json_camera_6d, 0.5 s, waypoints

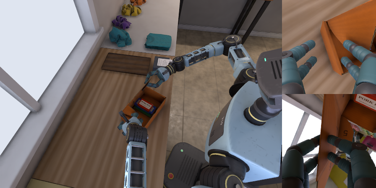R 39 -57 861, -83 54 -15, 54 84 0, 0, tips 19 -12 129, 19 3 127, -19 3 125, -19 -14 130. L -58 142 776, -19 -4 98, 79 -60 13, 50, tips 19 34 131, 19 -33 131, -19 -33 131, -19 33 131. Base. Camera 846, -1 -57 -82
{"right": {"position": [0.039, -0.057, 0.861], "rotation": [-0.129, 0.079, 0.989, 0.545, 0.839, 0.004], "gripper": 0.000, "thumb": [0.019, -0.012, 0.129], "index": [0.019, 0.003, 0.127], "middle": [-0.019, 0.003, 0.125], "ring": [-0.019, -0.014, 0.130]}, "left": {"position": [-0.058, 0.142, 0.776], "rotation": [-0.580, -0.801, -0.146, 0.792, -0.597, 0.126], "gripper": 0.050, "thumb": [0.019, 0.034, 0.131], "index": [0.019, -0.033, 0.131], "middle": [-0.019, -0.033, 0.131], "ring": [-0.019, 0.033, 0.131]}, "base": [0.000, 0.000, 0.000]}

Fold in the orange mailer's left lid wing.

{"right": {"position": [0.070, -0.029, 0.873], "rotation": [-0.402, -0.215, 0.890, 0.622, 0.649, 0.438], "gripper": 0.000, "thumb": [0.019, 0.014, 0.112], "index": [0.019, -0.031, 0.101], "middle": [-0.019, -0.022, 0.106], "ring": [-0.019, 0.024, 0.101]}, "left": {"position": [-0.041, 0.168, 0.798], "rotation": [-0.749, -0.662, 0.037, 0.659, -0.749, -0.065], "gripper": 0.052, "thumb": [0.018, 0.036, 0.131], "index": [0.019, -0.033, 0.131], "middle": [-0.019, -0.033, 0.131], "ring": [-0.019, 0.034, 0.131]}, "base": [0.000, 0.000, 0.000]}
